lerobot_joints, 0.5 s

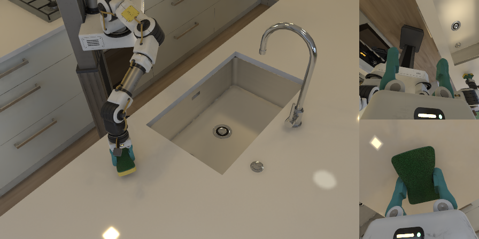R joints 52 86 -66 74 -91 -56 124, 75 -726 972, 1 -25 -97, -95 -31 7, 46. L joints 11 42 76 62 138 -102 -130, 463 -38 1357, 0 0 -100, 0 -100 0, 72. Torso joints 819. Camera 277 -1438 1913, 1 68 -73, 100 -7 -5
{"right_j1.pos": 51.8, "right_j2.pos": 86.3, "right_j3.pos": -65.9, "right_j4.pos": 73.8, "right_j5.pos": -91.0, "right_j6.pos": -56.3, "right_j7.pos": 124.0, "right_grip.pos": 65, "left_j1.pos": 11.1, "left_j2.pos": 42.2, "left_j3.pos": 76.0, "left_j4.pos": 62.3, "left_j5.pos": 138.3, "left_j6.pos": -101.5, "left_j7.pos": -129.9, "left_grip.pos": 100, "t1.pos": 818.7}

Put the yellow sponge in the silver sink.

{"right_j1.pos": 37.9, "right_j2.pos": 80.9, "right_j3.pos": -66.3, "right_j4.pos": 87.7, "right_j5.pos": -89.6, "right_j6.pos": -56.4, "right_j7.pos": 117.0, "right_grip.pos": 63, "left_j1.pos": 11.0, "left_j2.pos": 42.2, "left_j3.pos": 75.9, "left_j4.pos": 62.0, "left_j5.pos": 138.3, "left_j6.pos": -101.8, "left_j7.pos": -130.0, "left_grip.pos": 100, "t1.pos": 817.3}
